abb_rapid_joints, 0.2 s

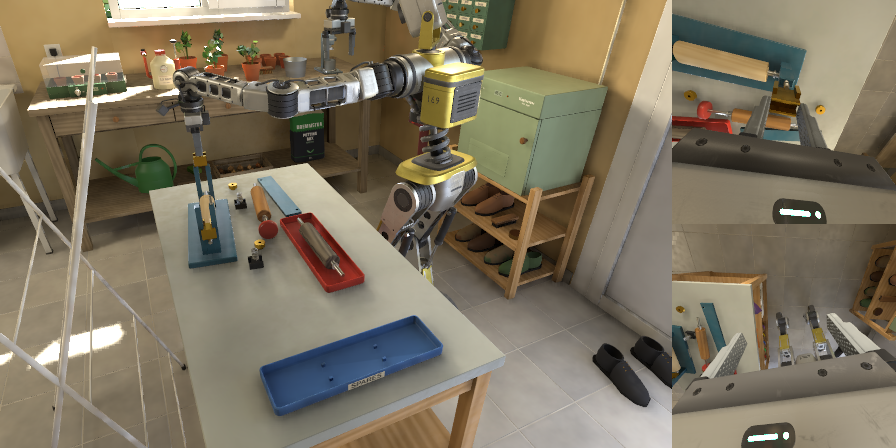R joints 126 3 -100 68 -54 96 -116, 436 31 412, 0 0 -100, 0 -100 0, 110. L joints 66 82 -55 55 81 -97 37, 350 670 219, 0 0 -100, 91 -41 0, 37. Torso joints 433. Base. Camera -908 1183 720, 66 -56 -51, -65 -76 0
T_ROB_R: MoveAbsJ [125.6,2.7,-100.4,67.6,-54.2,96.3,-116.4], vmax, fine, tool0;
T_ROB_R: g_MoveTo 110.0;
T_ROB_L: MoveAbsJ [66.0,81.8,-54.6,54.7,80.6,-97.4,37.0], vmax, fine, tool0;
T_ROB_L: g_MoveTo 36.9;
Set_torso [432.9];
Set_base [0.0,0.0,0.0];

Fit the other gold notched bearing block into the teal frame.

T_ROB_L: MoveAbsJ [61.6,82.0,-55.7,54.7,83.4,-92.7,37.2], vmax, fine, tool0;
T_ROB_L: g_MoveTo 26.6;
Set_base [-0.1,0.0,0.0];
